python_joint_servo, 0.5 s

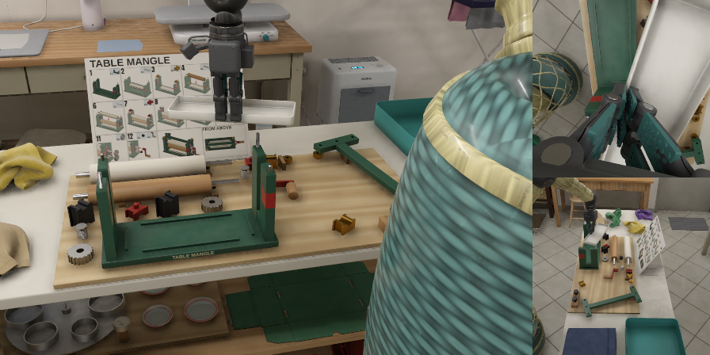R joints 155 32 9 113 -43 -53 -2, 657 -349 293, -1 0 -100, 44 -90 0, 3. Torso joints 658. Base. Camera 64 462 706, 46 -74 -49, -84 -54 2
arm.servo_j([2.712, 0.559, 0.163, 1.972, -0.750, -0.929, -0.027])
arm.gripper.move(0.003)
torso.move(0.658)
base.move(0.000, 0.000, 0.000)

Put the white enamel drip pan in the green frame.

arm.servo_j([2.526, 0.503, 0.301, 1.873, -0.780, -0.896, -0.166])
arm.gripper.move(0.000)
